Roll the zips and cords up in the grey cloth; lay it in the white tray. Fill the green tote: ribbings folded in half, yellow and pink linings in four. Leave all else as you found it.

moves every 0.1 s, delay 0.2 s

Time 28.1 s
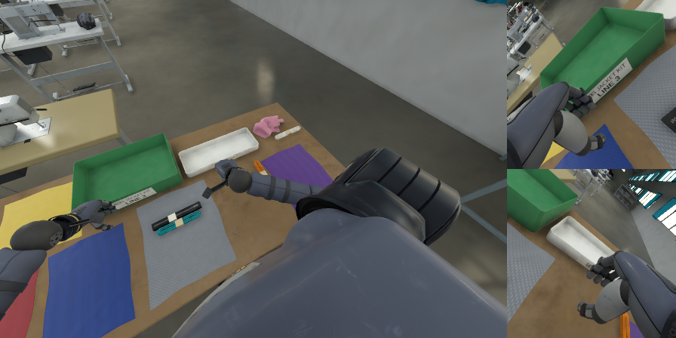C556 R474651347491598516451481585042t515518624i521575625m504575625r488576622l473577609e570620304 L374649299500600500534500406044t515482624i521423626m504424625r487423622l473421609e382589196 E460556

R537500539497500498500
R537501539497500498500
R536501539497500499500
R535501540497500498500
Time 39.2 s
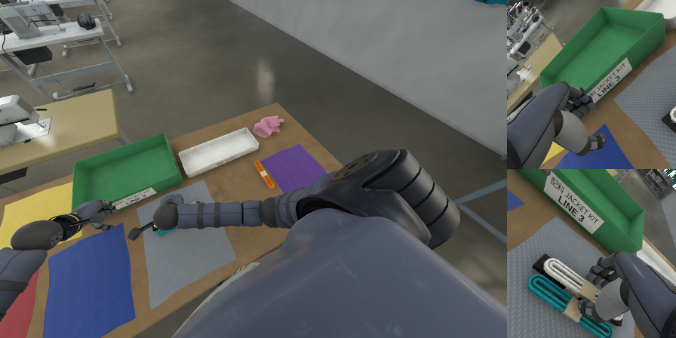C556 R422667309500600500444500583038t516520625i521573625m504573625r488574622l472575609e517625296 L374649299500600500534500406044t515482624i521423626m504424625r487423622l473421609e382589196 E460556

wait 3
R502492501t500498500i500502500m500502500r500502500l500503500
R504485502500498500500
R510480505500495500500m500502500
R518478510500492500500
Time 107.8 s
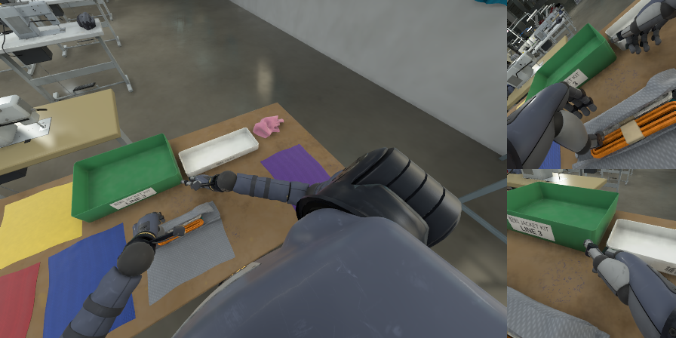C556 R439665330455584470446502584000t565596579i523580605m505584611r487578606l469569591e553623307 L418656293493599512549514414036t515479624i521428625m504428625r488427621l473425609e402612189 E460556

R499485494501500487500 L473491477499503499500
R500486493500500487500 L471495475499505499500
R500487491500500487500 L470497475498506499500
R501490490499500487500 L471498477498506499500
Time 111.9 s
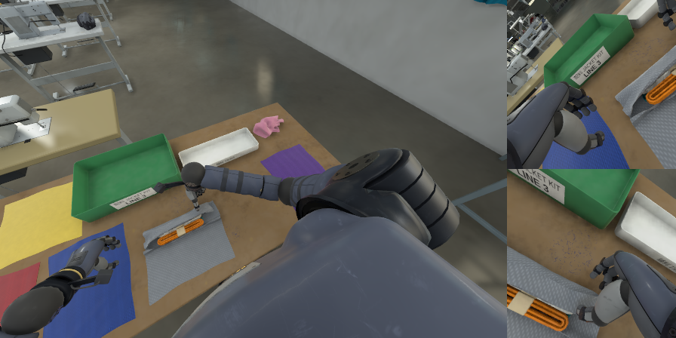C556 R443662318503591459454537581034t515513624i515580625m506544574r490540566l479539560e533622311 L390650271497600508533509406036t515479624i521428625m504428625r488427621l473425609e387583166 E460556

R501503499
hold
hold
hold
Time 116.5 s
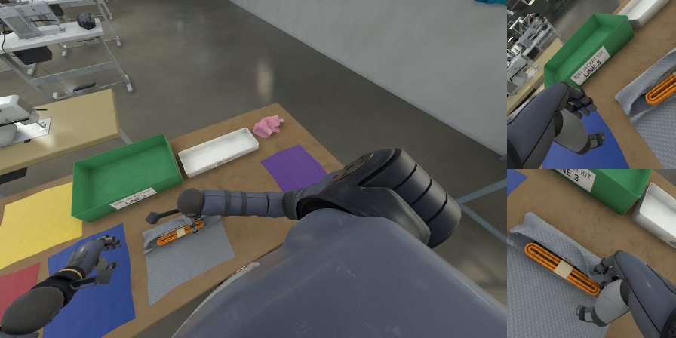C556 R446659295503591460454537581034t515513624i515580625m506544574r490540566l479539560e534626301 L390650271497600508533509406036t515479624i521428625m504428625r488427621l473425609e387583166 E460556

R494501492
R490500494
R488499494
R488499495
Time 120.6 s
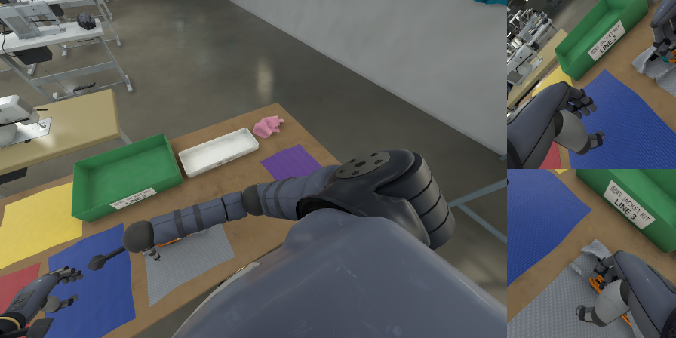C556 R415662274506594467437530572034t515513624i515580625m506544574r490540566l479539560e503616303 L370649248498600506533506406036t515479624i521428625m504428625r488427621l473425609e387560154 E460556

R497502493501498501500e494495503 L492499491
R498501495500498501500e495495504 L494500492
R498501496e496495504 L496500495
R499500499500499500500 L499500498
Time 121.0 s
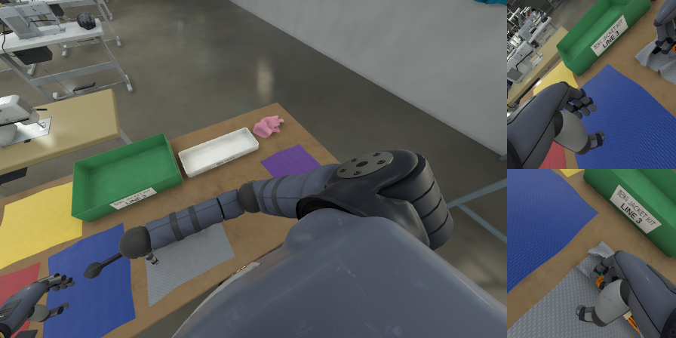C556 R413662272506595468435528570034t515513624i515580625m506544574r490540566l479539560e500614304 L366649243498600505533505406036t515479624i521428625m504428625r488427621l473425609e387557153 E460556

hold
R501500500
hold
hold
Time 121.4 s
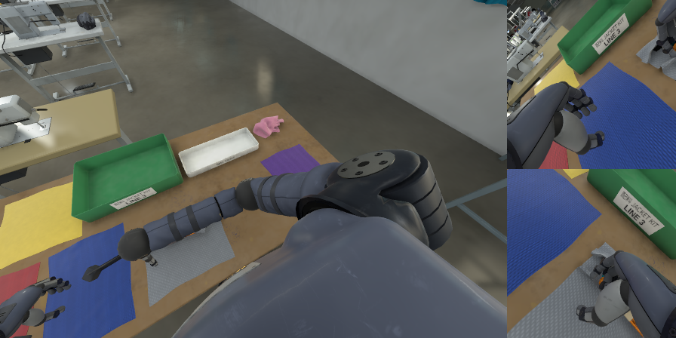C556 R413663271506595468434528570034t515513624i515580625m506544574r490540566l479539560e499613305 L366649242498600505533505406036t515479624i521428625m504428625r488427621l473425609e387557153 E460556

hold
R500495500e498497504
R501489501500501500500e497494509
R504483503500502500500e496490514
R507480505500502500500e497486519
R511480513500504499500e501485523 L500499500
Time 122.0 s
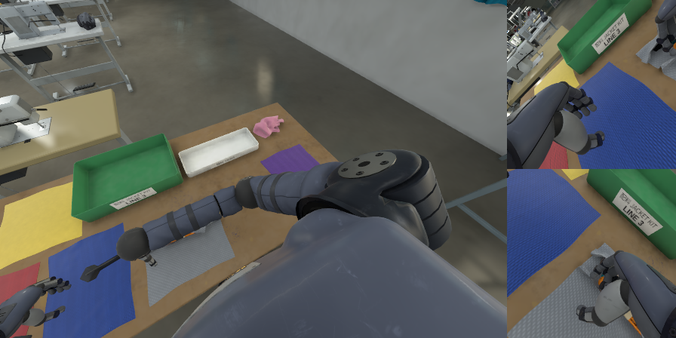C556 R414658271506595468435528571034t515513624i515580625m506544574r490540566l479539560e499610309 L366649243498600505533505406036t515479624i521428625m504428625r488427621l473425609e387556153 E460556

R515482521499505498500e509490523
R518485527498506498500e516495522
R519489530497506498500
R520493532497506498500
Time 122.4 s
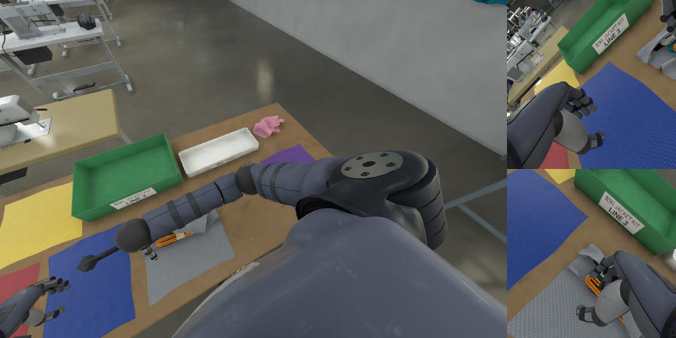C556 R418651277505594467439529574034t515513624i515580625m506544574r490540566l479539560e502606318 L366649242498600505533505406036t515479624i521428625m504428625r488427621l473425609e387556153 E460556

R521497531498506498500
R522500530498505498500
R522502530498505499500
R521503527498504499500
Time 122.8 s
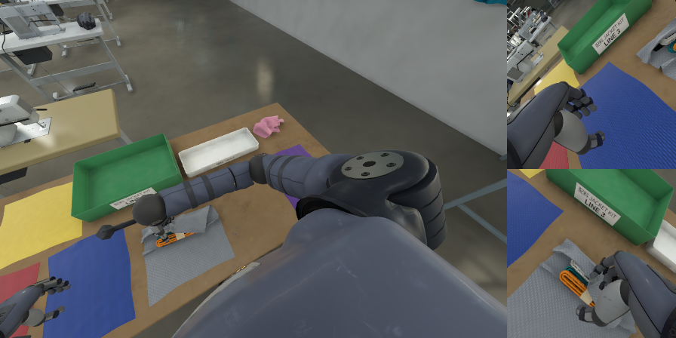C556 R427649291504593463447533578034t515513624i515580625m506544574r490540566l479539560e512606325 L366648242498600505533505406036t515479624i521428625m504428625r488427621l473425609e387556153 E460556

R519504523498504499500
R515504519499503499500
R512505515499502499500
R509504511499501499500
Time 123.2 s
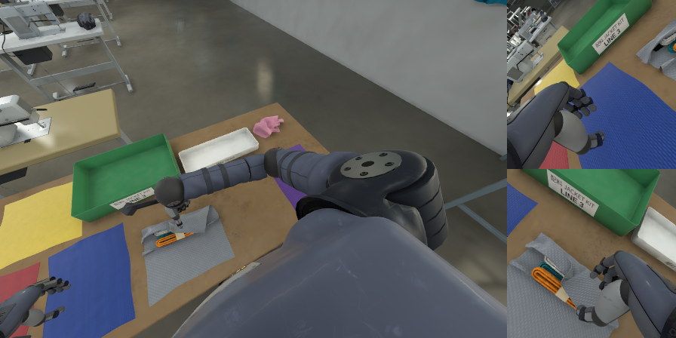C556 R436650301503592460452536580034t515513624i515580625m506544574r490540566l479539560e522606330 L366648242498600505533505406036t515479624i521428625m504428625r488427621l473425609e387556153 E460556

R507503508
R504501504500501500500
R501500501
hold
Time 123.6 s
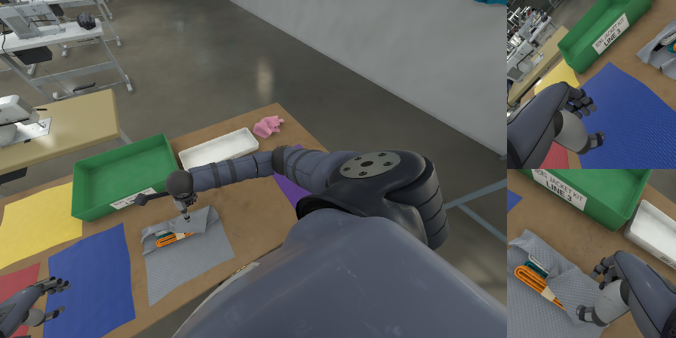C556 R439652306503591459454537580034t515513624i515580625m506544574r490540566l479539560e527606331 L366648242498600505533505406036t515479624i521428625m504428625r488427621l473425609e387556153 E460556

hold
R497500498500500501500
R493500496500501503500
R490501493501501504500
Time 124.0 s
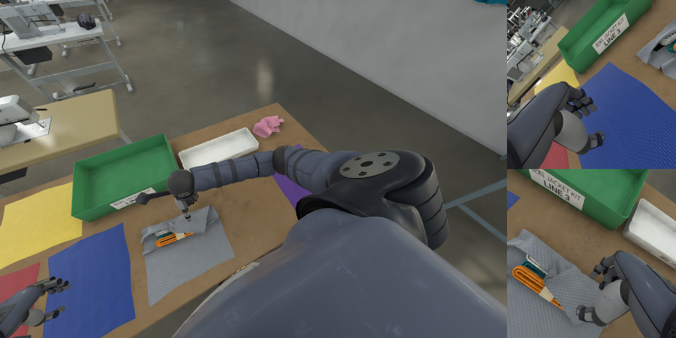C556 R439652306503591459454537581034t515513624i515580625m506544574r490540566l479539560e526606331 L366648242498600505533505406036t515479624i521428625m504428625r488427621l473425609e387556153 E460556

R488501491501501504500
R486502490501501504500
R486503490501501504500
R487504490501501504500
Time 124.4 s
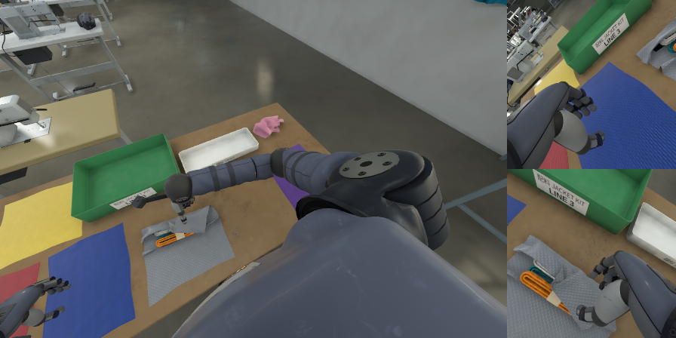C556 R434652303497592460454534582034t515513624i515580625m506544574r490540566l479539560e523608328 L366648242498600505533505406036t515479624i521428625m504428625r488427621l473425609e387556153 E460556

R488504490
R489507491500501501500
R490509491
R492512491
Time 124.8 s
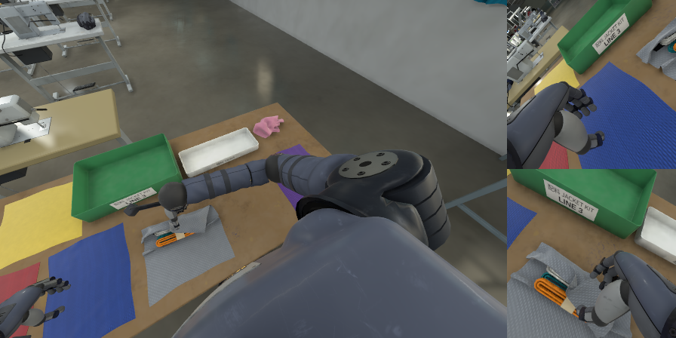C556 R428654299493592461453531583034t515513624i515580625m506544574r490540566l479539560e519610324 L366648242498600505533505406036t515479624i521428625m504428625r488427621l473425609e387556153 E460556

R494513491
R497511489
R497506486
R495502487
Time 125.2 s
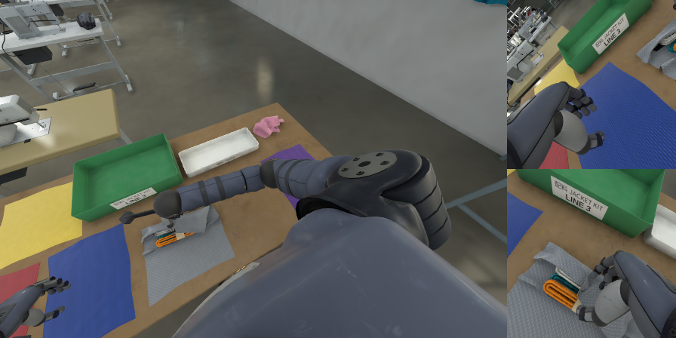C556 R425659295493592461453531583034t515513624i515580625m506544574r490540566l479539560e517612321 L366648242498600505533505406036t515479624i521428625m504428625r488427621l473425609e387556153 E460556

R492501488
R492500491
R493500494
hold
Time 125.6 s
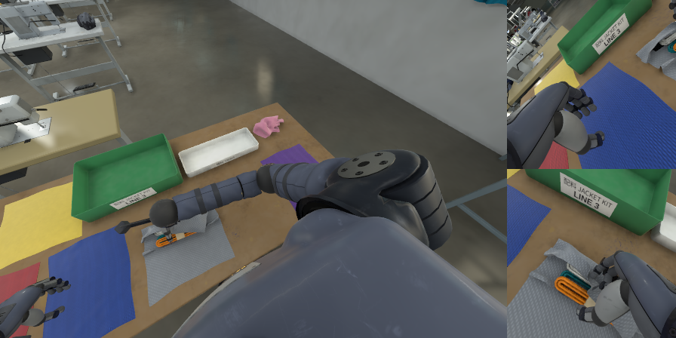C556 R423660289492592461454531583034t515513624i515580625m506544574r490540566l479539560e513613317 L366648242498600505533505406036t515479624i521428625m504428625r488427621l473425609e387556153 E460556

R499500500
hold
hold
hold
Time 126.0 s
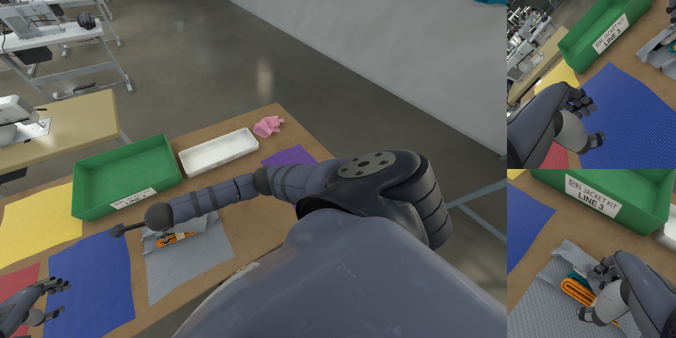C556 R421660288492592461454531583034t515513624i515580625m506544574r490540566l479539560e512613317 L366648242498600505533505406036t515479624i521428625m504428625r488427621l473425609e387556153 E460556

hold
hold
hold
hold
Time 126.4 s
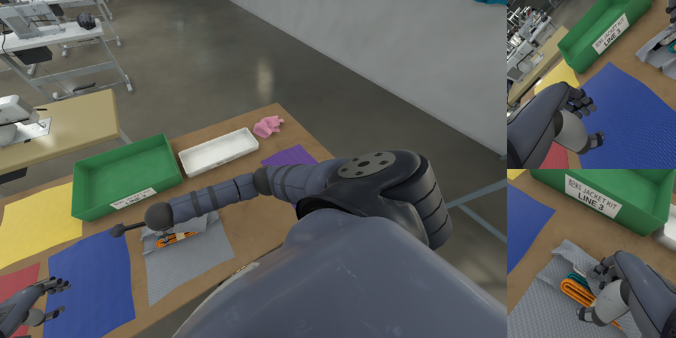C556 R421660288492592461454531583034t515513624i515580625m506544574r490540566l479539560e512613317 L366648242498600505533505406036t515479624i521428625m504428625r488427621l473425609e387556153 E460556

hold
hold
hold
hold
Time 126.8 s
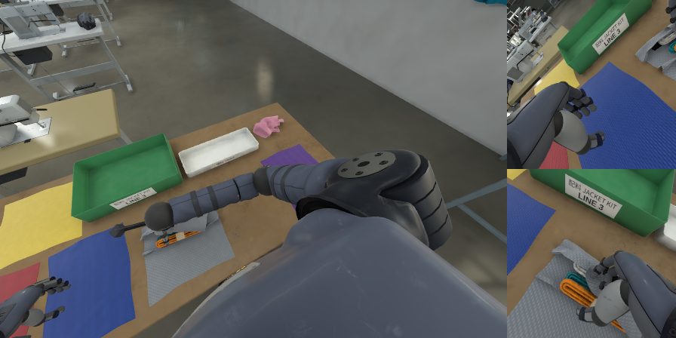C556 R421660288492592461454531583034t515513624i515580625m506544574r490540566l479539560e512613317 L366648242498600505533505406036t515479624i521428625m504428625r488427621l473425609e387556153 E460556

hold
hold
hold
hold
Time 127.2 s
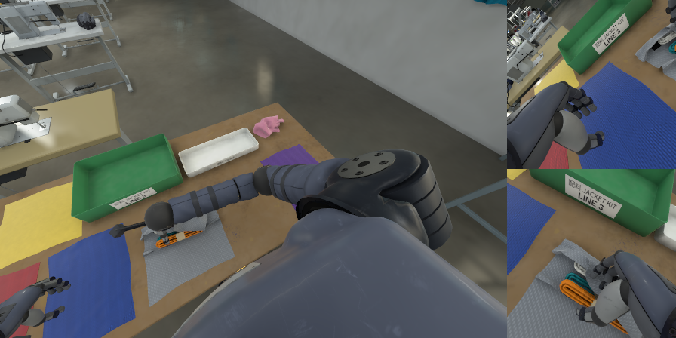C556 R421660288492592461454531583034t515513624i515580625m506544574r490540566l479539560e512613317 L366648242498600505533505406036t515479624i521428625m504428625r488427621l473425609e387556153 E460556

hold
hold
hold
hold
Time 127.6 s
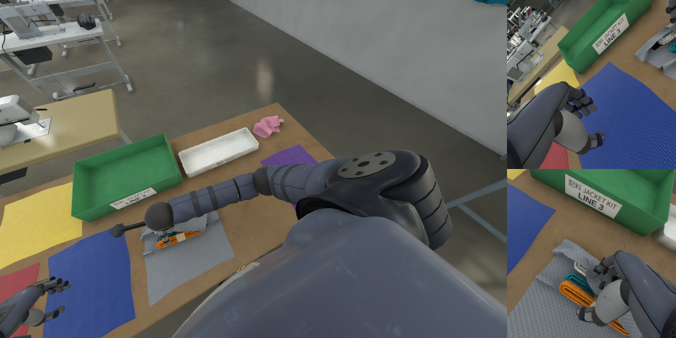C556 R421660288492592461454531583034t515513624i515580625m506544574r490540566l479539560e512613317 L366648242498600505533505406036t515479624i521428625m504428625r488427621l473425609e387556153 E460556

hold
hold
hold
hold
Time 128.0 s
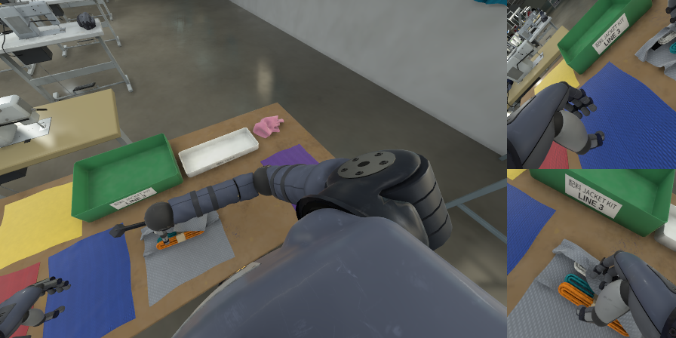C556 R421660288492592461454531583034t515513624i515580625m506544574r490540566l479539560e512613317 L366648242498600505533505406036t515479624i521428625m504428625r488427621l473425609e387556153 E460556

hold
R500500499501500500500
R500500498503499500500
R500500496505499500500
